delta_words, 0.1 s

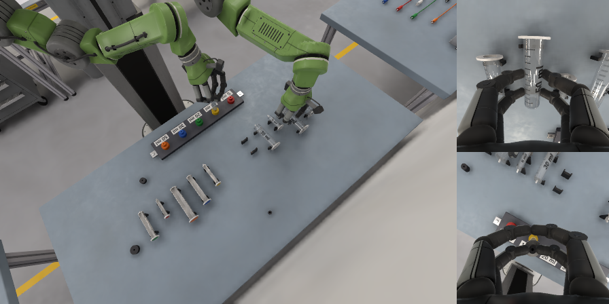R -75 555 424, 35 93 -14, -37 0 -93, 0, tips 18 -9 130, 18 4 130, -18 12 130, -18 -14 130. L 173 644 394, 0 100 0, -79 0 -62, 24, tips 19 20 145, 18 -20 145, -18 -20 145, -18 19 145. Base. Camera 675, -7 93 37, 100 7 0

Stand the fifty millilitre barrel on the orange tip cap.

R right 0 tipaway 0 open 3t500495501i500505501m500503500r500498500 L right 0 close 15t500483493i500525489m500526489r500474488 B500500500
